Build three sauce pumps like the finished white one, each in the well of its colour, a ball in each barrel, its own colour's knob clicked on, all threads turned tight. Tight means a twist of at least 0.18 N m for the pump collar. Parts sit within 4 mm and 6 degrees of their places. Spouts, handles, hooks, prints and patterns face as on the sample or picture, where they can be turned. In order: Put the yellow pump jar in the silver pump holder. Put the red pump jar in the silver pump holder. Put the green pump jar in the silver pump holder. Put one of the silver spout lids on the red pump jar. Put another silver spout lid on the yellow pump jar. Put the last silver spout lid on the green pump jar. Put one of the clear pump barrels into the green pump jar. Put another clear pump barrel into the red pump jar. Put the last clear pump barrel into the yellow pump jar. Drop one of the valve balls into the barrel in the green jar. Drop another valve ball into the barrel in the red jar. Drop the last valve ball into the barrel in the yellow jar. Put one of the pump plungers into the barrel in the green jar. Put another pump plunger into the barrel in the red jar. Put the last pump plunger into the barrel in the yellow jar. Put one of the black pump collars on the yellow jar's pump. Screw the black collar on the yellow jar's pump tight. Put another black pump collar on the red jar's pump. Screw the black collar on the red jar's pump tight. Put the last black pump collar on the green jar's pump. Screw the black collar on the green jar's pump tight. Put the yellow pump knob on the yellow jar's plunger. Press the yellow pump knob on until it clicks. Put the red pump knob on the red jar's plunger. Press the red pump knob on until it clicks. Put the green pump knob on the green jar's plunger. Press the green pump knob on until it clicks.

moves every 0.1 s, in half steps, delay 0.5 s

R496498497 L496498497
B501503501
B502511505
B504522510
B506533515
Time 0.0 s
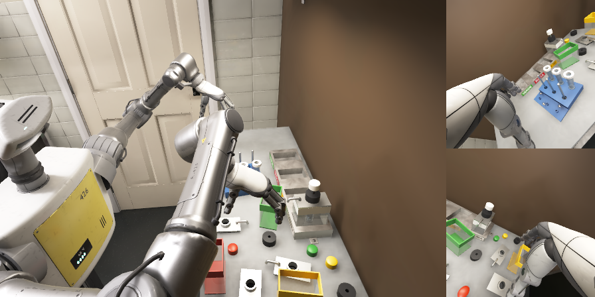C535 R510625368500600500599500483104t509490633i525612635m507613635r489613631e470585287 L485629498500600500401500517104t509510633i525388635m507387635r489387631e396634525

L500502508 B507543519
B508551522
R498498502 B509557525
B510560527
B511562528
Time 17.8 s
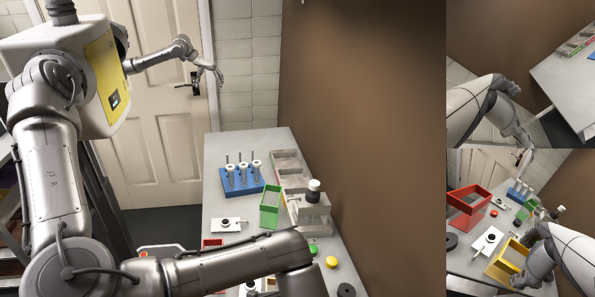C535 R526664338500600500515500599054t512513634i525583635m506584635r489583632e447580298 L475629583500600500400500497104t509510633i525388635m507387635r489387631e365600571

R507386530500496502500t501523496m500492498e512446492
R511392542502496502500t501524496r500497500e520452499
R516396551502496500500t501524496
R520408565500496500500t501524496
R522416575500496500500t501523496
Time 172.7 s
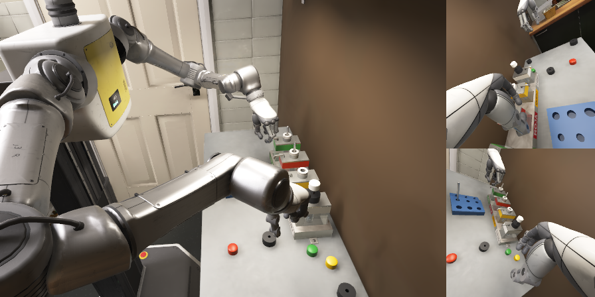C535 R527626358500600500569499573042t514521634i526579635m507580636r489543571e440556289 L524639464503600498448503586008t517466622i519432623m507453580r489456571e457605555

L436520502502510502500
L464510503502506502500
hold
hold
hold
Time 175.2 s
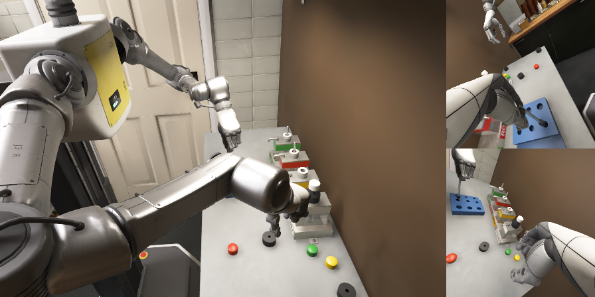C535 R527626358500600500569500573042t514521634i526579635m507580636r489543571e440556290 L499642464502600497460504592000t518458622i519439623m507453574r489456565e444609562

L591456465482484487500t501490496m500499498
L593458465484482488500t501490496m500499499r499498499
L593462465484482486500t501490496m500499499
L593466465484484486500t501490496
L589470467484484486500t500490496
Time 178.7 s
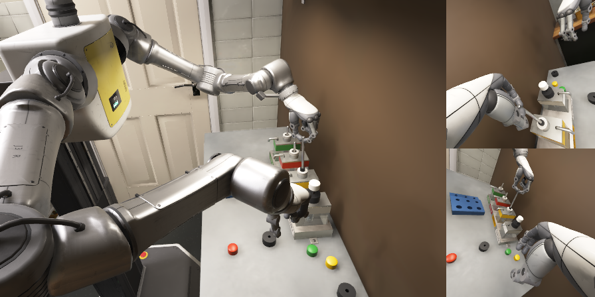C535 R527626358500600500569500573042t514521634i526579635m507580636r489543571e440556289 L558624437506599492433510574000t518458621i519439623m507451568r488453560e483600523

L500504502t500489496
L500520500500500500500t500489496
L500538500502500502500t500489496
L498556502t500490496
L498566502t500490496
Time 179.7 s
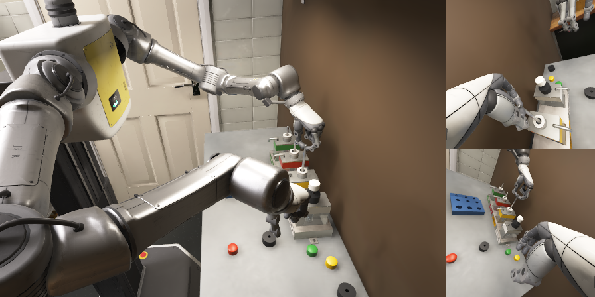C535 R527626357500600500569499573042t514521634i526579635m507580636r489543571e440556289 L559633435502600496433505574000t518458621i519440623m507451568r488453560e483601520

Lt500489496
Lt500489496
Lt500489497
Lt500492498i501508497
Lt500497499i500503499
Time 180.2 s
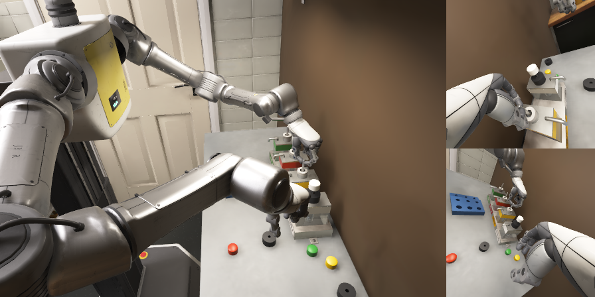C535 R527626358500600500569499573042t514521634i526579635m507580636r489543571e440556289 L559646435502600496433505574000t518458621i519440623m507451568r488453560e479606518

L498504502498498500500t500501500i500499500
hold
Lt500501500
Li500499500
Lt500503500i500497500
Lt499504500i499496500
Li500497500m500500501
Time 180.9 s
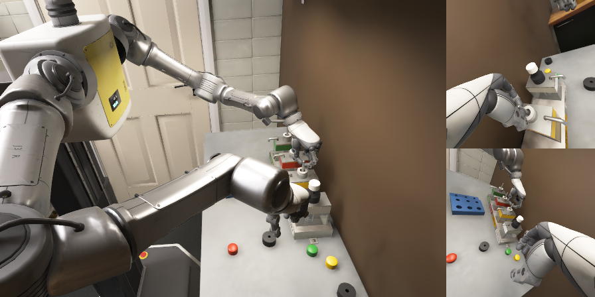C535 R527626357500600500569500573042t514521634i526579635m507580636r489543571e440556289 L559647435502600495432505574000t518459622i519438623m507451568r488453560e479607518

Ri500501500 Lt500503500i500498500m500501506r500502505
R486510498t499497500i500504500m500504500 L498480502m500502508r500501505
R470530491500498500500t499495500i500506500m500506500 L496454504m500502508r500501506
R451550480 L492432516t500501501m500500506r501501505
R439564474500496500500 L483426533502500500500m500500504r501501505
R431572472 L474434557502498500500r501502504
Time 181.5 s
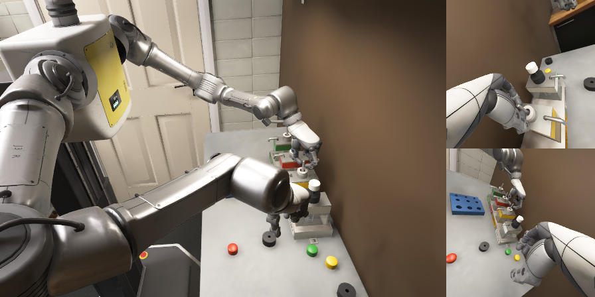C535 R527626358500600500569500573042t514521634i526579635m507580636r489543571e440556289 L559647435502600495432505574005t517464622i519434623m507451568r488453560e479607518

R431574474498496500500t500499500 L468448579502498502500i499500501
R433574472498496500500 L463464595m500500501r500501501
R433574472500496500500 L461474603502498502500
R433574472500496500500 L459484605
R431574472500496500500 L457488603502498502500
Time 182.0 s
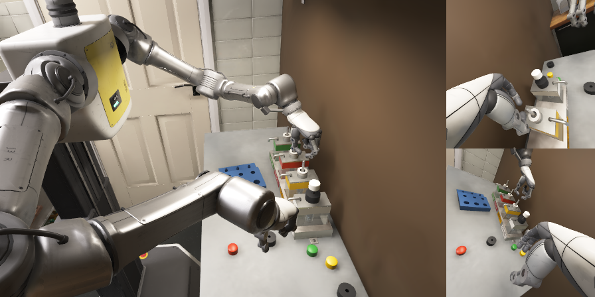C535 R518637353500600501567499574053t513517634i526585635m507586636r489543571e431557287 L557634439503600496432505573006t517466622i519433623m507453579r489455570e480603525

R431574472500496500500 L457492605502498502500
R433574470498496500500 L457496605502498504500
R441564474498496500500 L457500605502498504500
R451552480 L457502605502496502500
R468532489 L459502605
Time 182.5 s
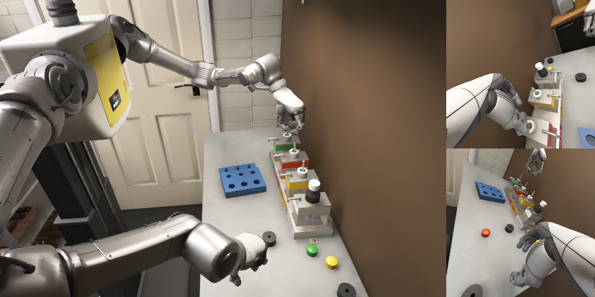C535 R501657345500600500564500577053t513516634i526585635m507586636r489543571e422560286 L548626463503600497431504572006t517466623i518433624m507454580r489457571e470601547

L459500605502498502500
L457500605
L457502605502498502500
R498498502 L457502603
L459500603502498502500e428464548
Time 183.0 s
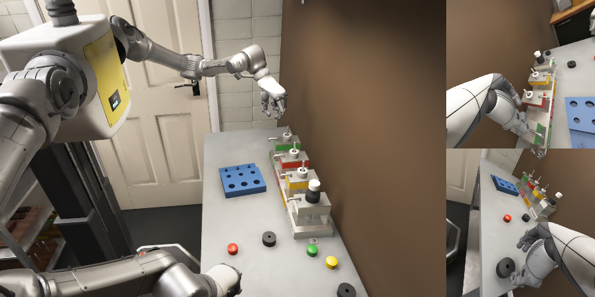C535 R486673338500600500562500578053t513516634i526585635m507586636r489543571e416564285 L537625489502600498429503570006t517466623i518433624m507454580r489457571e453597566

L463500591502498502500
L470500573
L481498545
L491498520
L498500504500498500500
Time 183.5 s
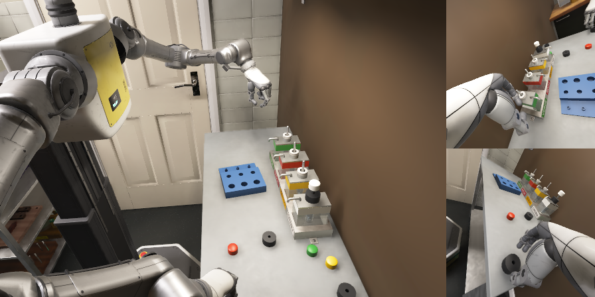C535 R485674338500600500562500578053t513516634i526585635m507586636r489543571e415564285 L527626516501600499428501569006t517466623i518433624m507454580r489457571e434588582

L498500500
hold
hold
hold
R498514500
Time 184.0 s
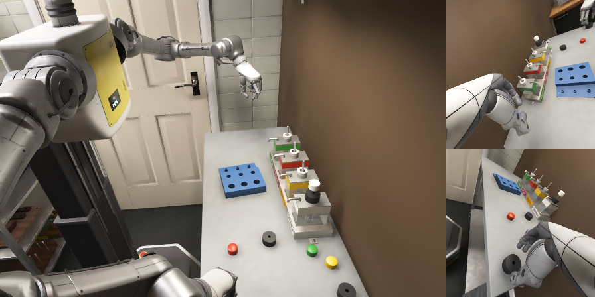C535 R485674338500600500562500578053t513516634i526585635m507586636r489543571e416564285 L522626529500600500428501569006t517466623i518433624m507454580r489457571e426583586

R498528500t500502500i500498500m500498500
R498534500t501505500i500495500m500494500
R498528500500498500500
R498518500t501504500i500495500m500494500
R498504502500500500500t501504500i500495500m500494500
Ri500495500m500494500
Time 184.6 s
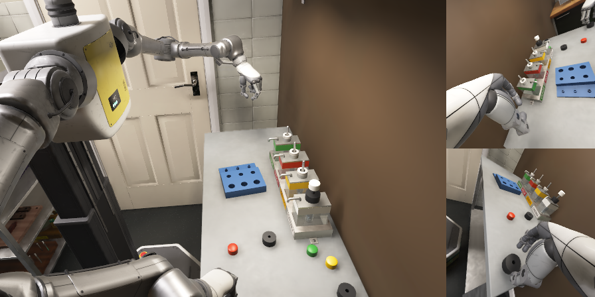C535 R485676338500600500562500578053t513516634i526585635m507586636r489543571e416566286 L522626529500600500427501568006t517466623i518433624m507454580r489457571e426583586

Rt500499500i500495500m500499500
R498498500i500495500
Rt500504500i500499500m500497499
R500494502t501511498i499498499m500494498r500501498
R504476506t501511498r500500497
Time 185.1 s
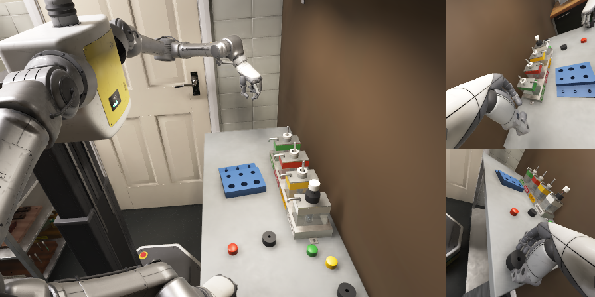C535 R485681338500600500562500579040t514522634i526578635m507578636r489543571e417569287 L522626529500600500427501568006t517466623i518433624m507454580r489457571e426583586

R510454516t501508499m500496499r500500497
R527438539500498500500t501509499i500496500m500495499r500500497
R542436561500496500500t501510498i500495499m500494498r500500497
R554440576t501510498r500500497
R558448578500496500500t501511498r500500497
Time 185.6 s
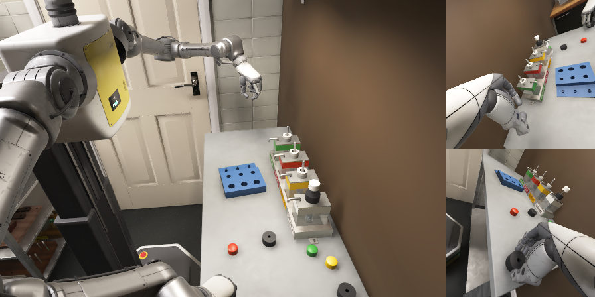C535 R485681338500600500562500579038t514522634i526575635m507576635r489544570e417568286 L522626529500600500427501568006t517466623i518433624m507454580r489457571e426583586

R558454580502496500500t501511498r500501497
R560454580t501512498r500501497
R559456582500498498500t501512498
R559458584500496498500t501512498r500501498
R557460584t501512498m500494498
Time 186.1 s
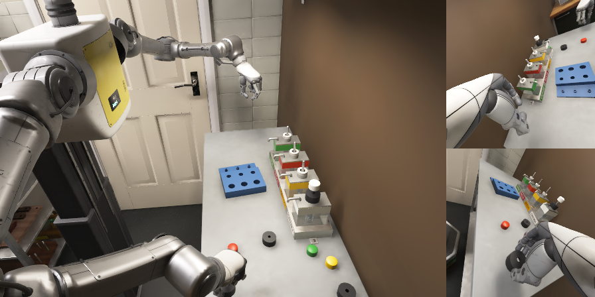C535 R495666351500600500560501580037t514522634i526575635m507575635r489544565e422570288 L522626529500600500427501568006t517466623i518433624m507454580r489457571e426583586

R560460582500496500500t501513498i499495499r499501499
R560460582500496500500t501513498r499501499
R560462582t501513498
R559462582502496498500t501513498
R560460582t501513498m500493498
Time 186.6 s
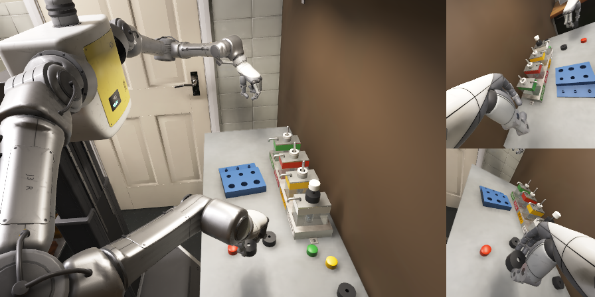C535 R511655372500600500558500582037t514522634i526575635m507575635r489545561e438580295 L522626529500600500427501568006t517466623i518433624m507454580r489457571e426583586

R560460582500496498500t501514497i499494499
R560462582t501514497
R560462582500498500500t501515497
R559464582500496500500t501514498
R560462582t501514498
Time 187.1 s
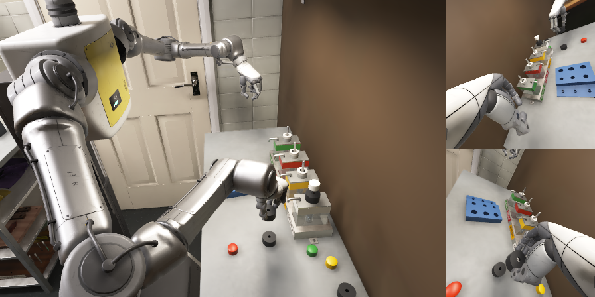C535 R527646393500600500555500584037t514522634i526575635m507576635r488546560e458587307 L522626529500600500427500568006t517466623i518433624m507454580r489457571e426583586

R559464582500496498500t501514498
R560468580t501514497
R558472578502498498500t501514497
R544488559502498498500t501514497
R527502537t501514497
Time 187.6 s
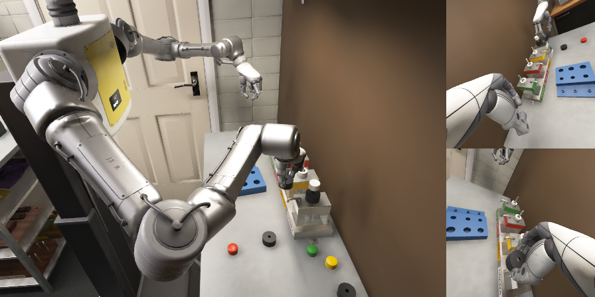C535 R543637415499600500552501585037t514523634i526575635m507576635r488546560e478587326 L522626529500600500427500568006t517466623i518433624m507454580r489457571e426583586

R512506514t501514497
R502500502t501514497
Rt501514497
Rt501514497
Rt501514497
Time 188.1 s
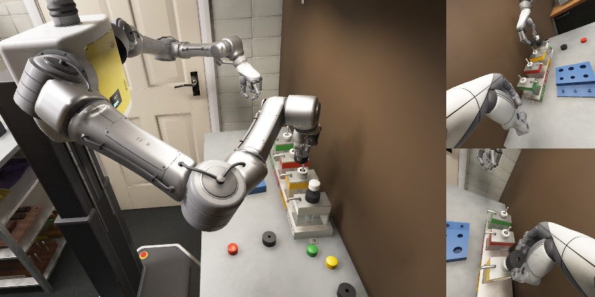C535 R557632434499600500550501586037t514523634i526575635m507576635r488546560e491585344 L522626530500600500427501568006t517466623i518433624m507454580r489457571e426583586

Rt501514497
R498498496t501514497
Rt501514497
Rt501514497
Rt501514497
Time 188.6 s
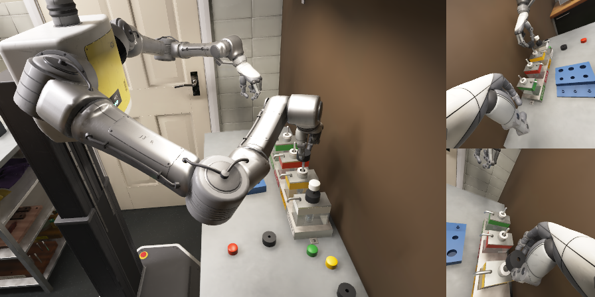C535 R558632435500600500550500586037t514523634i526575635m507576635r488546560e491585345 L522626529500600500427501568006t517466623i518433624m507454580r489457571e426583586

Rt501514497
Rt501514497
R498506498t501521496i499490498m499489497
R500518496t502522494i499490497
R502526496t502524494i498488497m499487496
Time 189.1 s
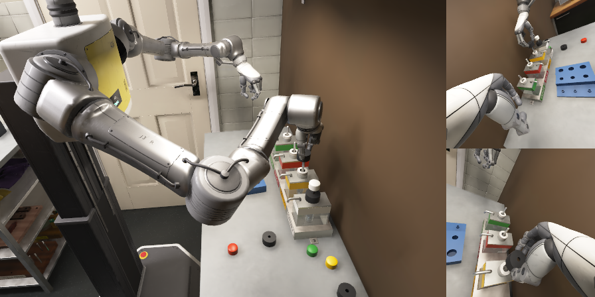C535 R558632435500600500550500586037t514523634i526575635m507576635r488546560e491585344 L522626529500600500427501568006t517466623i518433624m507454580r489457571e426583586

R500528498t502524494m500487496
R498526498t502524494
R496518498t502524494
R496510498t502524494
R496508498t502524494
R498506498t502524494
Rt502524494
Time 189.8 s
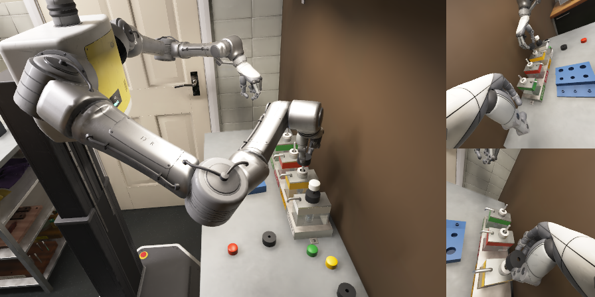C535 R559638435500600500550500586035t514523634i526575635m506575636r488546560e490588346 L522626529500600500427501568006t517466623i518433624m507454580r489457571e426583586

Rt502524494
Rt501524494
Rt501524494
R498504496t501524494
R498516496t501524494
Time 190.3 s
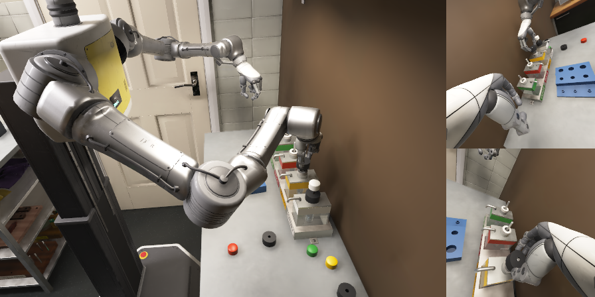C535 R559641435500600500550500586036t514523634i526575635m506575636r488546560e489589346 L522626529500600500427501568006t517466623i518433624m507454580r489457571e426583586

R496522496t501524494
R496518498t501524494
R498514498t501524494
R498514498t501524494
R498512496t501524494
R498510496t501524494
R498506498t501524494
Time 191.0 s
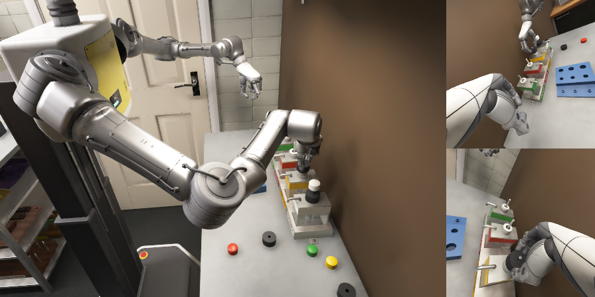C535 R559644435500600500550500586036t514523634i526575635m506575636r488546560e488591346 L522626529500600500427501568006t517466623i518433624m507454580r489457571e426583586

Rt501524494
Rt501524494
Rt501524494
Rt501524494
R496500498t501524494
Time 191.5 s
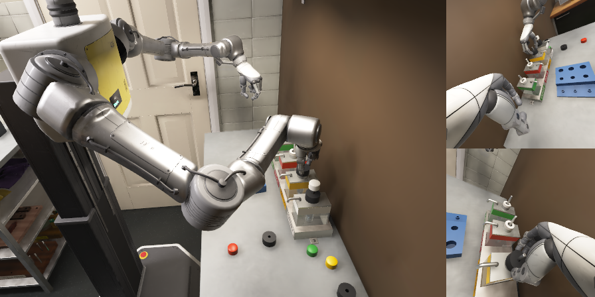C535 R559648434500600500550500586036t514523634i526575635m506575636r488546560e488593347 L522626529500600500427501568006t517466623i518433624m507454580r489457571e426583586

R496502498t501524494
R498504498498500500500t501524494
Rt501524494
R498500496500518500500t501524494
R496500494500548500500t500524494
R496500494500572500500t500524494
R496500496500582500500t500524494
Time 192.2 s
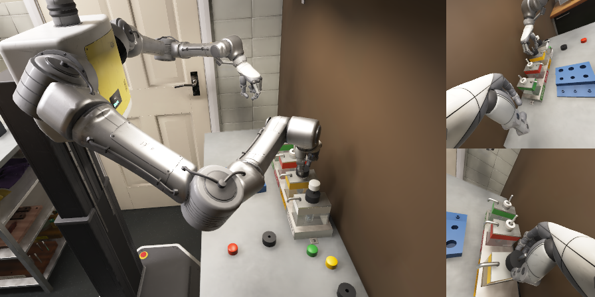C535 R559648435500600500550500586036t514523634i526575635m506575636r488546560e488593347 L522626529500600500427501568006t517466623i518433624m507454580r489457571e426583586

R494502498500586498500t500524494
R494502500500586498500t500524494
R496502500500584498500t500524494
R498500500500584500500t500524494e494532580
R496500500498584500500t500524494
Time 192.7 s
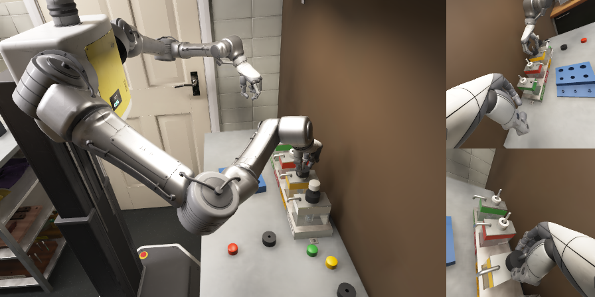C535 R559648434499600500577501563035t514523634i526575635m506575636r488546560e483602350 L522626529500600500427501568006t517466623i518433624m507454580r489457571e426583586

R496500500498584500500t500524494
R496500500498586500500t500524494
R496500500498586500500t500524494e507494600
R496500500498584500500t500524494
R498500500498584500500t500524494
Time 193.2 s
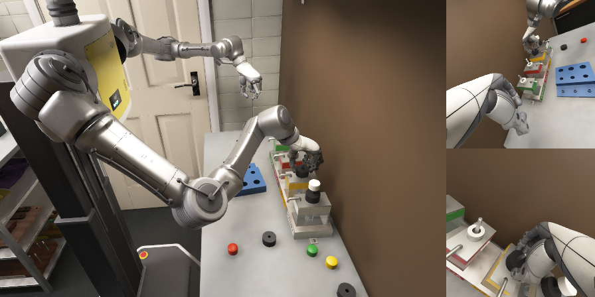C535 R559648434499600501600501494035t514523634i526575635m506575636r488546560e479613368 L522626529500600500427501568006t517466623i518433624m507454580r489457571e426583586

R498500500498584500500t500512498i499494499m500494498
R496502498498584500500t500501500i500500501m500499500e525450585
R496502498498566500500t500499500i500501500m500501500e532446553
R498500496498536500500
R498498496500488500500i500501499m500501500e509496482
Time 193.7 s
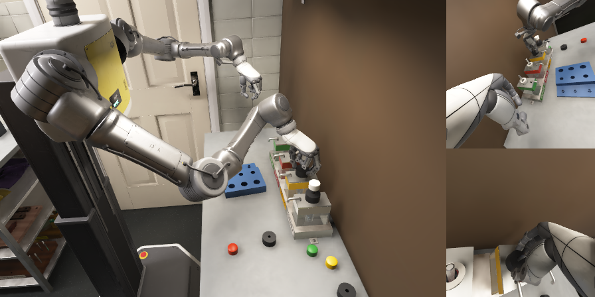C535 R559649434499600501570501428035t514523634i526575635m506575636r488546560e480612392 L522626529500600500427501568006t517466623i518433624m507454580r489457571e426583586

R498496498500436500500t500499500
R496494496500400500500t499496500i500505500m500505500r500500501e497528388
R496494496500388500500t499494499i500507500m500508499r500498505
R496494498502388500500t499496499m500506499r501497507
R496496498502388500500t500499500r501497507
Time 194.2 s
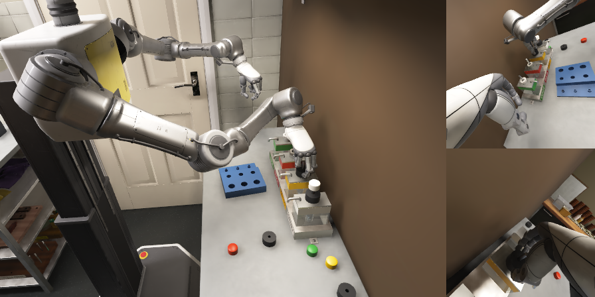C535 R559649434500600500525500403040t514521634i526576636m506577636r488546560e484605401 L522626530500600500427501568006t517466623i518433624m507454580r489457571e426583586

R498496498502388500500t500501500r500499506
R498496498502388500500r500500504
R498498498502388500500t500501500
R498500496504386500500
R500498496504388500500t501503500i500497500m500497500r500500501
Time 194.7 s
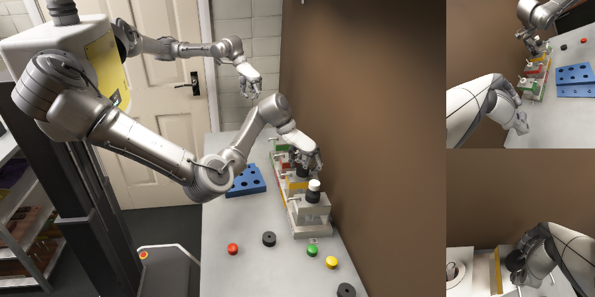C535 R559648434500600499590500457052t513516633i526584635m506584635r489544566e482609371 L522626529501600500427501568006t517466623i518433624m507454580r489457571e426583586

R500498496504388500500t501505500i500495500m500495500
R502496498504412500500
R502494498504454500500t501504500i500495500m500501500
Ri499501500m500502500e514478502
R498496498502496500500t500503500
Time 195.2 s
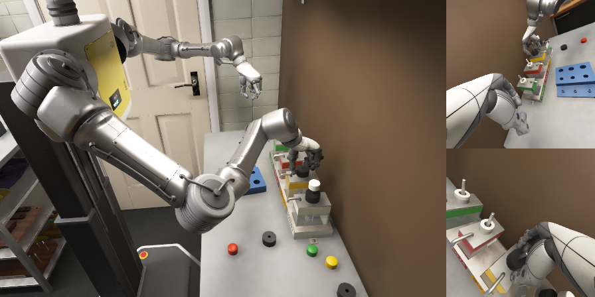C535 R558649434500600498585501552051t513517634i526584635m506584635r489543571e485598348 L522626529501600500427501568006t517466623i518433624m507454580r489457571e426583586

R498496496500520500500t500503500
R496498496500558500500t500499500
R494498496500586500500t500506499i500495499m500496499r500500499
R494498498500596500500t501515497i500491499m500492498r500500497
R496498500500598498500t502521495i499488498m500490497
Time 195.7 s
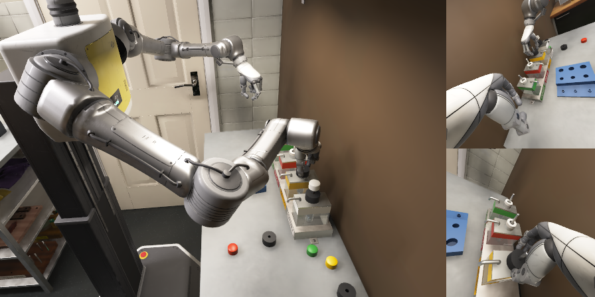C535 R559649434500600499550501587042t514522634i526580635m506582635r489543571e491586345 L522626530500600500427501568006t517466623i518433624m507454580r489457571e426583586

R498500500500598498500t501519495r500500497
R498500500498598498500t501520495i498487498m500490498r500500497
R498500500498596498500t501519495r500500497
R498500500498596498500t501519495r500500497
R498500500498598500500t501520494r500501497e505512612
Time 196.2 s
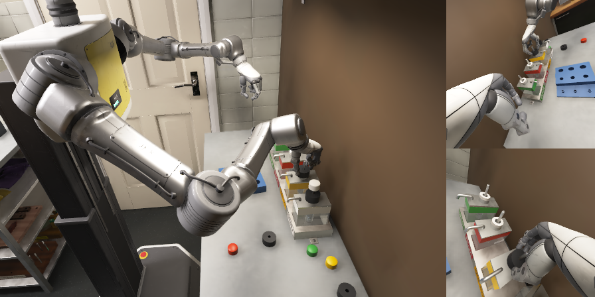C535 R558649434499600500589501545037t515526633i526579635m507580634r489543570e484601351 L522626529500600500427501568006t517466623i518433624m507454580r489457571e426583586

R498500500498598500500t501520494r500501497
R498500498496596500500t501520495r500501497
R498500498496596500500t501510498i499494499m500495499r500500499
R498502496498598500500t500501500i500501500m500501500r500499502e512460614
R498502496498578500500t500500499
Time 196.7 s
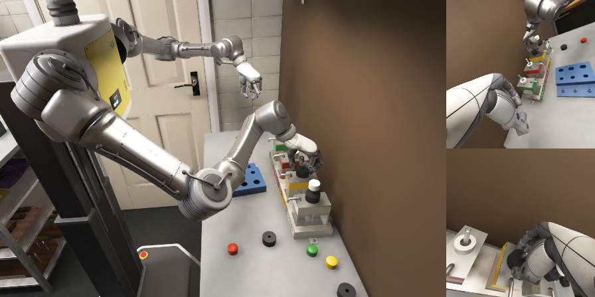C535 R558649434499600501593501463036t515527633i526578636m507579635r489543565e482611375 L522626530500600500427501568006t517466623i518433624m507454580r489457571e426583586

R496500496498540500500t500500499i500501500m500501500
R496500496t500500499i500501500m500501500
Rt500500501i500501500m500501500
Rt499496501i500505500m500505500
Rt499494501m500504500r500500503
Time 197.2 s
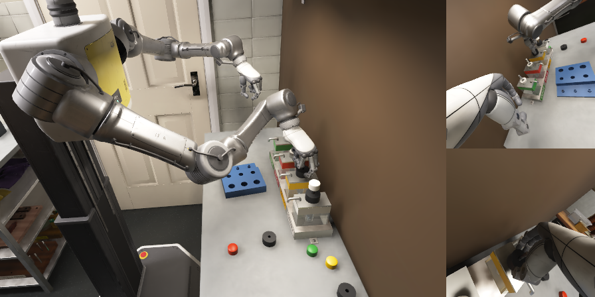C535 R559649435500600501533502406038t514525634i526579636m507579635r489544563e484605401 L522626530500600500427501568006t517466623i518433624m507454580r489457571e426583586

Rt499494500m500502500r500500505
R498496500500492500500t500497500r500500505e506494494
R498496498500456500500r500500504e502512450
R498494496500416500500
R496494494500394500500
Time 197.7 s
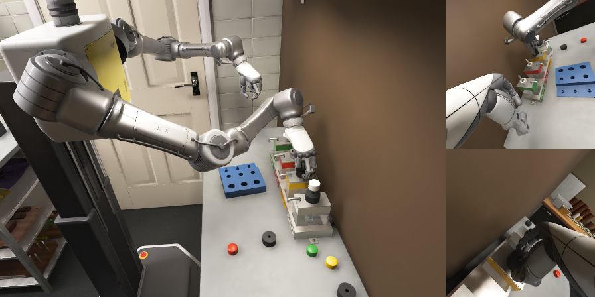C535 R558650434500600501524501403046t514521634i526583636m507583635r489543564e484604403 L522626529500600500427501568006t517466623i518433624m507454580r489457571e426583586

R496494494500388500500e498512372
R498496496502388500500
R498496498502388500500e502482374
R498496498502388500500
R498496496502388500500
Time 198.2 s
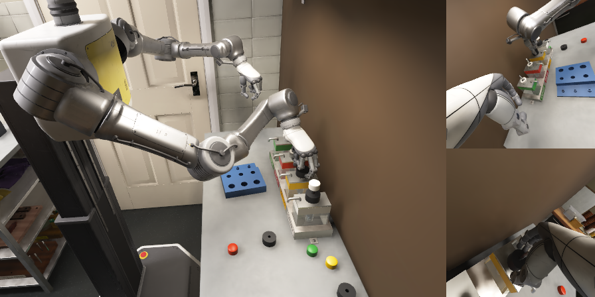C535 R559649435499600500559500419051t513517634i526585636m507584635r489543571e483609387 L522626530500600499427501568006t517466623i518433624m507454580r489457571e426583586

R498498496504388500500e513444408
R498498496504388502500t500502500i500498500m500499500
R498500496504390502500t501505500i500494500m500495500
R500498496504396500500
R502496498504432500500t501504500i500494499m500495500
